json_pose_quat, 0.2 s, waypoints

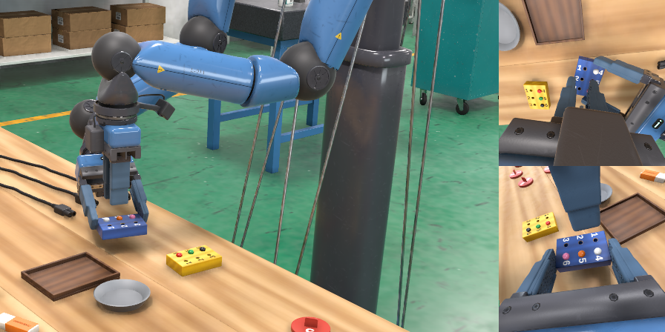R 496 58 50, 20 84 -50, 97 -23 0, 74. L 515 83 103, 1 0 -100, -18 -98 0, 19. Camera 1088 1144 579, -59 -74 -33, -79 61 5
{"right": {"position": [0.496, 0.058, 0.050], "rotation": [0.311, -0.681, -0.536, -0.391], "gripper": 0.074}, "left": {"position": [0.515, 0.083, 0.103], "rotation": [0.001, 0.996, -0.090, 0.003], "gripper": 0.019}}

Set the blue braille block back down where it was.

{"right": {"position": [0.482, 0.058, 0.031], "rotation": [0.307, -0.687, -0.527, -0.395], "gripper": 0.062}, "left": {"position": [0.512, 0.116, 0.113], "rotation": [-0.002, 0.996, -0.089, 0.003], "gripper": 0.059}}
